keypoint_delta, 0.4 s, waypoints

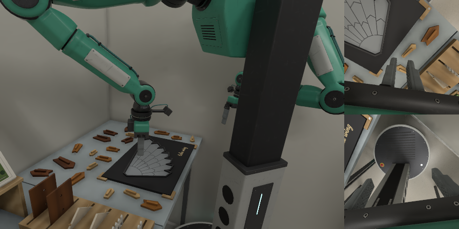R 322 382 995, -13 99 -8, 86 16 48, 110. L -85 392 688, 0 100 0, 15 0 -99, 19. Base. Camera 561, 2 34 94, 100 -7 0

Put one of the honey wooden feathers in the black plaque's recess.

R500500500 L561598400486500501516500499 B500500500
